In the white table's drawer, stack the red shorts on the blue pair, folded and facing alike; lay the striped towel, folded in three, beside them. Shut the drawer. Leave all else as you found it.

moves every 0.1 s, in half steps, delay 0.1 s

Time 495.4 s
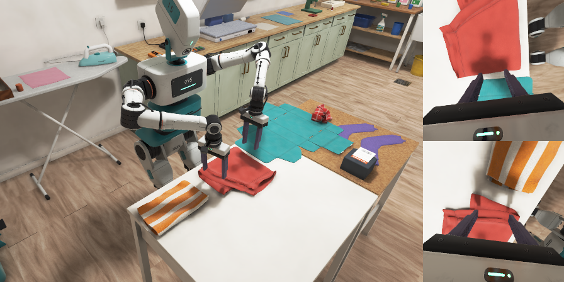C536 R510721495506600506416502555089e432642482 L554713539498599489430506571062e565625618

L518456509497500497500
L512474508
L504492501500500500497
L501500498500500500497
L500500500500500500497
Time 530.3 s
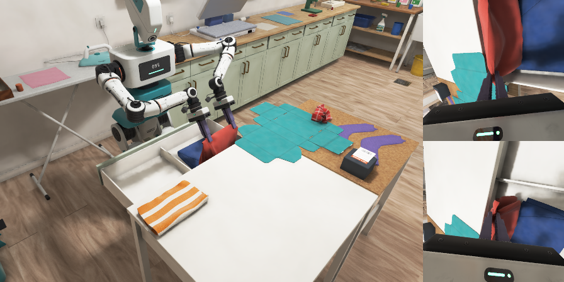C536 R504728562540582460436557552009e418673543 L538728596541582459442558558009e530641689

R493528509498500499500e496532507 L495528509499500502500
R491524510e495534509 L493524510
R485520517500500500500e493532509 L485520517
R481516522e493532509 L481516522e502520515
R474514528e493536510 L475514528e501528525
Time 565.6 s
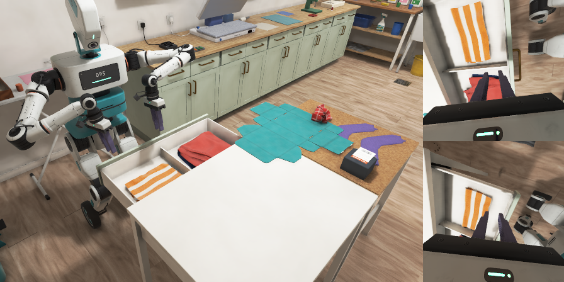C536 R384722532523597497422520559028e307682500 L434722582514598486431520570028e467642652

B479500500
L502502499500500500500
hold
hold
hold
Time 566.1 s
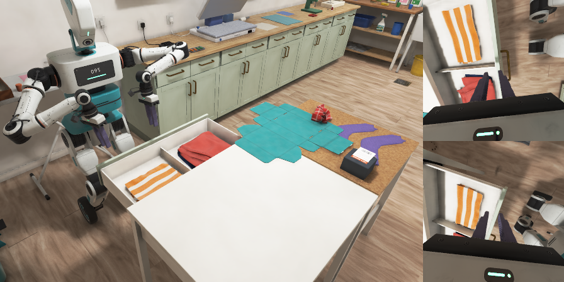C536 R377722540523597497422520559028e300682508 L427722590514598486431520570028e460642660

hold
hold
L493510510500500500496
L485522523498500501492
L484528529
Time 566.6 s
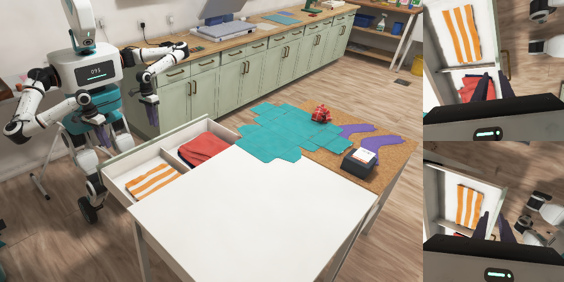C536 R377722540523597497422520559028e300682508 L427723591514598486431520570028e460642660

L486530527498500501496
L489530524
L492532523499500502495
L495536519
L500538516498502501497
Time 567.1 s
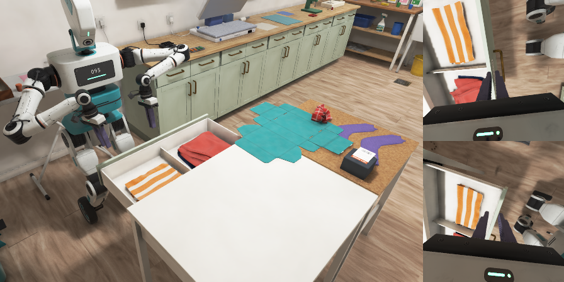C536 R377722540523597497422520559028e300682508 L423731598513598484431520569011e461647665

L504540514
L507544512497500503494
L509548513497500503500
L507548510495502503500e498522520
L509552505e498518508
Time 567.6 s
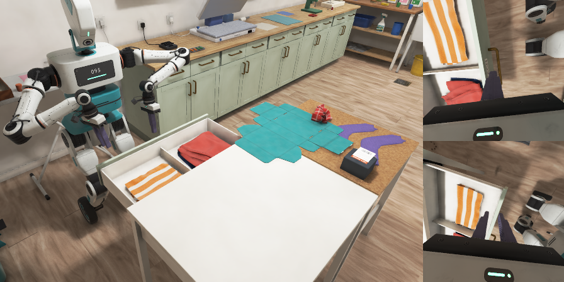C536 R377722540523597497422520559028e300682508 L425743602510598482431520569000e461654671

L511552497496500501500
L515542490494500498500
L521526483495500496500
L533514470493500494500
L541508457493500494500
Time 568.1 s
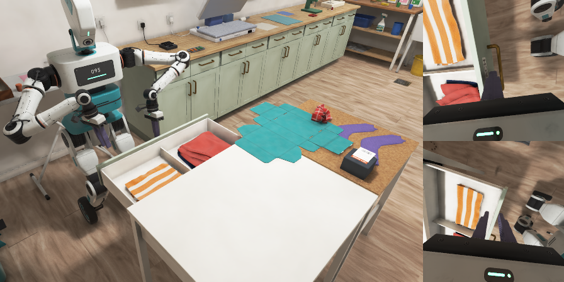C536 R377722540523597497422520559028e300681508 L429754600511597478431524569000e461659672

L549504451492500492500
L548504453492500492500
L546502455490500491500
L545502457490500491500
L545502457490500491500e501498482
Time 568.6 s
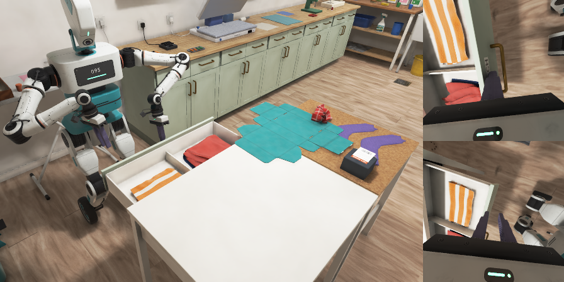C536 R377722540523597497422520559028e300681508 L440756589517594471433533567000e461660668

L545502457492500492500
L547500457492500492500
L545500457490500491500
L545500457491500489500
L545500459493500490500
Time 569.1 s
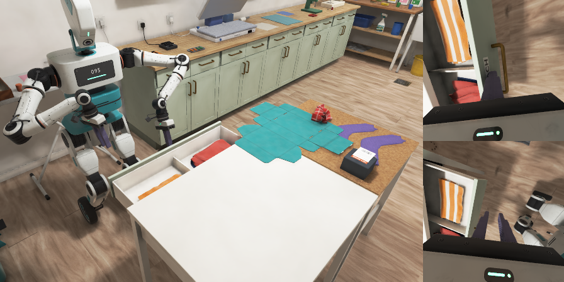C536 R377722540523597497422520559028e300682508 L451756577524590463437544564000e461661663

L545500459492500492500
L545500459492500492500
L542500460492500492500
L542500460494500492500e498502477
L542500462493500494500e498500477
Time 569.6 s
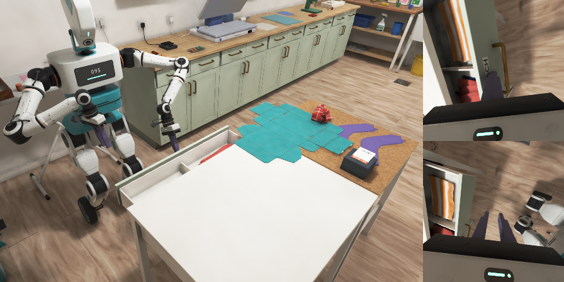C536 R377722540523597497422520559028e300682508 L463756565531585457440553560000e461664658

L540500461493500494500
L539500463494498492500
L539500463494498492500
L537500465493500494500
L537500465493500494500
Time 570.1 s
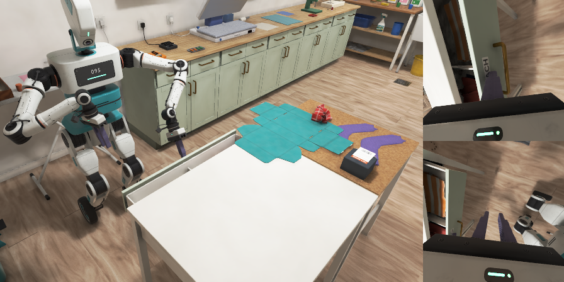C536 R377722540523597497422520559028e300682508 L473756555536580452443559557000e460665651

L534500466494500492500
L534500468494500492500
L534500468493500494500
L533500470493500494500
L531500471495500495500e493504473
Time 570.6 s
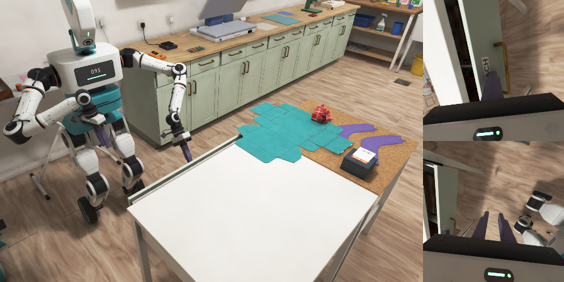C536 R377722540523597497422520559028e300682508 L483756546540575447447566554000e459668646

L531500471495500495500
L528502473495500495500
L525502476495500495500
L514500485
L505500495
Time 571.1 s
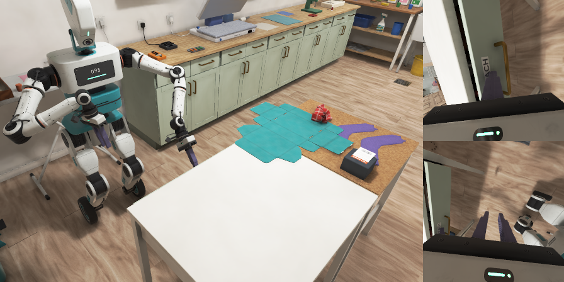C536 R377722540523597497422520559028e300681508 L490756538543571444450570551000e456670640

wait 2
L503500497
L506500493
L508500492
L509500490
L509500490
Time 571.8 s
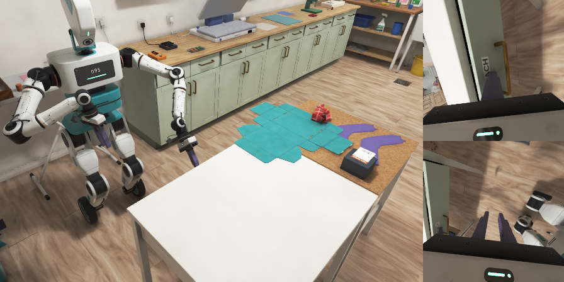C536 R377722540523597497422520559028e300681508 L492756536543571444450571550000e456671638

L509502490
L509502490
L508500492
L508500492
L509500490
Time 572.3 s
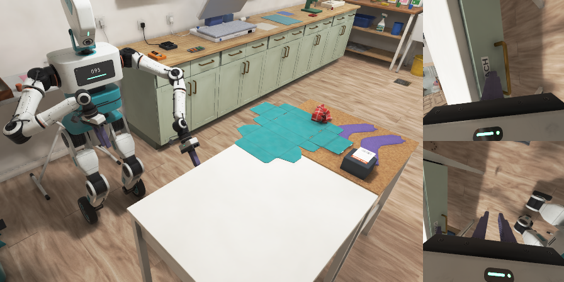C536 R377722540523597497422520559028e300681508 L494756534543571444450571550000e455671636

L509502490
L509502490
L509500490
L508500492499498502500
L508502492
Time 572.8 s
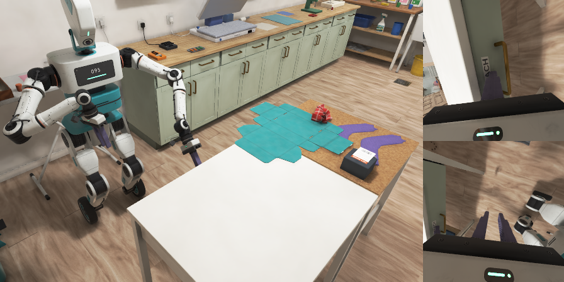C536 R377722540523597497422520559028e300681508 L496756532544571444450571550000e454671633

L509502490
L511500491
L500502500500500500500
hold
L501502498
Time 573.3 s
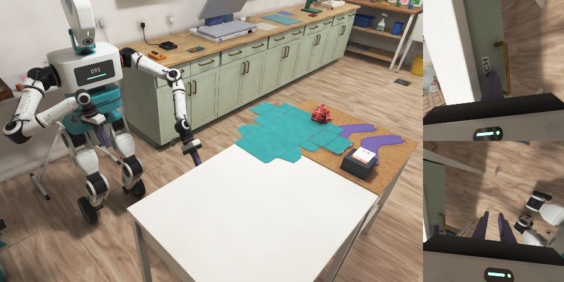C536 R377722540523597497422520559028e300681508 L497756531543571445449570550000e453671632

hold
hold
hold
R500500500500500500517 L486494515499502498500
R500500500500500500533 L471488529
L462482539500502500500
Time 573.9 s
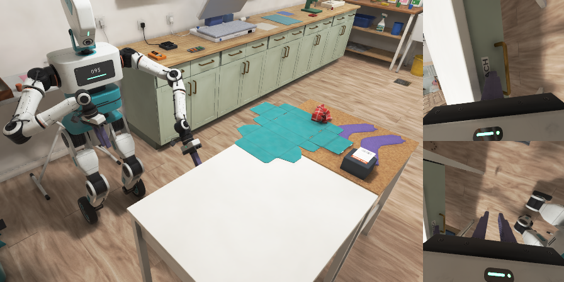C536 R377722540523597497422520559028e300681508 L496756532544571444450570550000e454671634

R500500500500500500540 L457480542502502501516
R500500500500500500537 L454480545505502504500
R500500500500500500532 L452478547508502508534
L451476551509500511500
R500500500500500500517 L448474552509500511525e511460536
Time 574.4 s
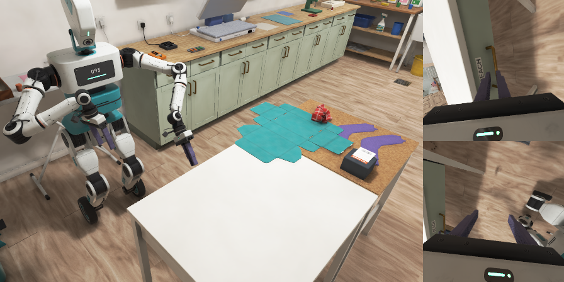C536 R377722540523597497422520559094e300681508 L484750544541573446449568553028e459666647

L446472553511500511500
R500500500500500500517 L446470553511500511518
L445470555513500512500
L445468555515500513516
L444468553515500513500
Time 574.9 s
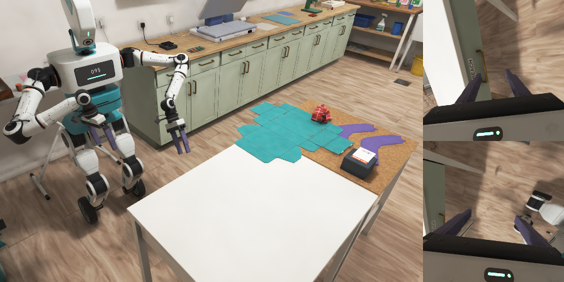C536 R377722540523597497422520559128e300682508 L470742559534581453443558558071e461657657

L446470551515498513516
L449470550515498513500
L451470549515500513513e498470520
L454472547514500510500e498472516
L455472543514500510512e497476512
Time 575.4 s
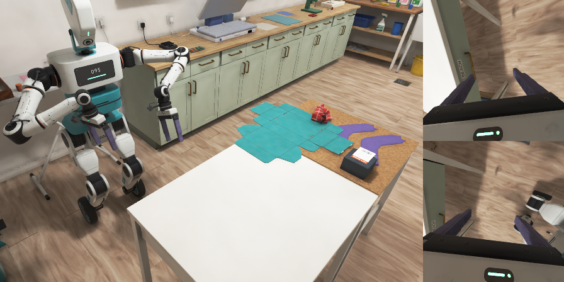C536 R377722540523597497422520559128e300681508 L456733572525590464437543564116e461649664

L458474538512500510500
L466476534510500509500
L480486521507498506500
hold
L498500499502500501500
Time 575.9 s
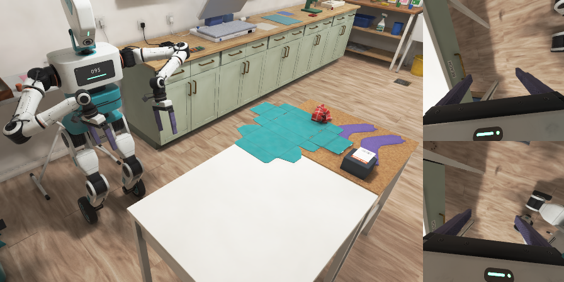C536 R377722540523597497422520559128e300681508 L447727582519594473434533568128e461645668

hold
hold
hold
hold
hold
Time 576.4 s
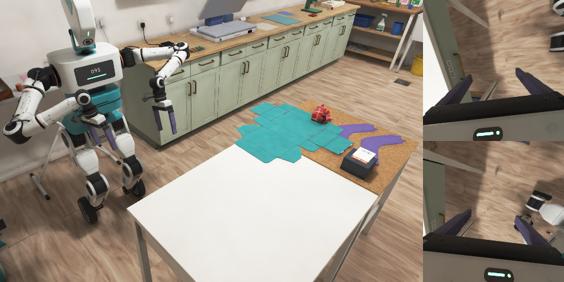C536 R377722540523597497422520559128e300681508 L447727582519595473434532568128e461645668

hold
hold
hold
hold
hold
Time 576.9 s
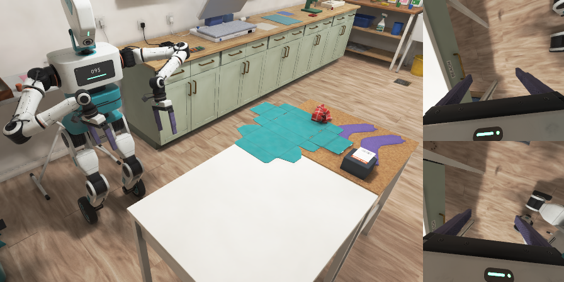C536 R377722540523597497422520559128e300681508 L447727582519595473434532568128e461645668

done
